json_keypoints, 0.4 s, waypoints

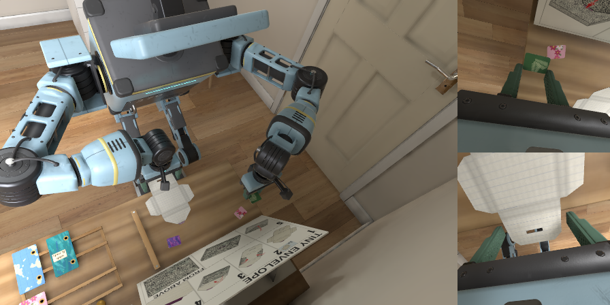R 375 -122 6, 1 0 -100, 0 -100 0, 104. L 563 105 71, 0 -1 -100, -1 -100 1, 38. Base. Camera 773 -260 839, -40 40 -83, 50 85 17
{"right": {"points": [374.1, -121.7, 125.8, 374.9, -59.8, 5.8, 374.5, -183.8, 5.8]}, "left": {"points": [563.6, 106.3, 191.2, 563.1, 76.7, 71.4, 563.7, 134.3, 71.1]}, "base": [0.0, 0.0, 0.000]}

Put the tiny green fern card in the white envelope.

{"right": {"points": [374.5, -122.2, 125.0, 374.8, -62.7, 5.0, 374.8, -181.7, 5.0]}, "left": {"points": [564.5, 106.6, 191.1, 563.5, 78.0, 71.2, 564.1, 134.2, 71.0]}, "base": [0.3, 0.3, 0.000]}
